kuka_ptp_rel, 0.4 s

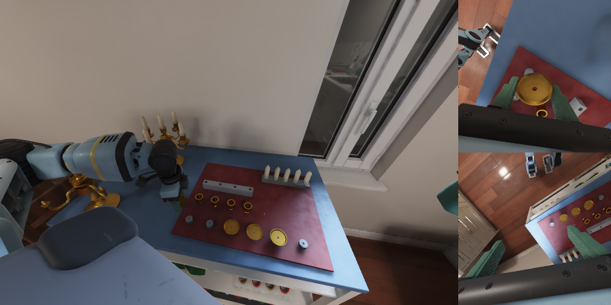R joints 139 34 -67 109 127 -115 88, 335 -147 480, 0 0 -100, 0 100 0, 110. L joints 94 79 -84 127 81 -83 -7, 366 367 123, 1 -1 -100, 81 58 0, 55. Torso joints 450. Base. Head 30 36. Camera 164 44 589, 70 40 -59, 50 -87 0

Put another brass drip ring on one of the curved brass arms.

L: PTP_REL {A1 2.07, A2 12.68, A3 5.07, A4 -2.55, A5 7.56, A6 -3.08, A7 -12.19}
L: GRIP(45.5)
